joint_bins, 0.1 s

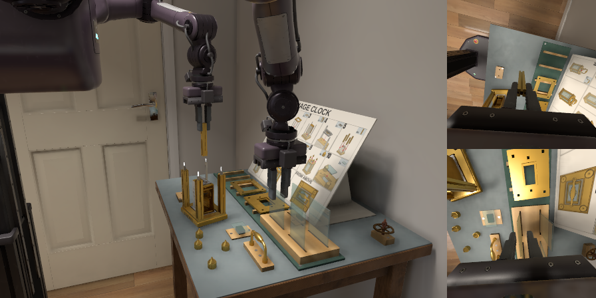R joints 93 23 -124 85 -58 6 62, 507 -128 102, 0 0 -100, 100 2 0, 20. L joints 103 46 -114 117 -73 1 78, 411 182 204, 0 0 -100, 99 15 0, 14. Torso joints 880. Base. Camera 168 -739 411, 30 91 -28, 95 -32 0

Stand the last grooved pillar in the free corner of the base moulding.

128 128 128 128 128 128 128 47 139 116 127 132 130 138 145 0 127 128 128 128
